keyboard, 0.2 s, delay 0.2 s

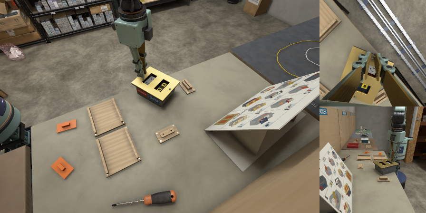R -90 472 531, 0 100 0, 35 -1 94, 14. Base. Camera 570, -1 82 57, 100 1 0

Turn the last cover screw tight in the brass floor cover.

> q17
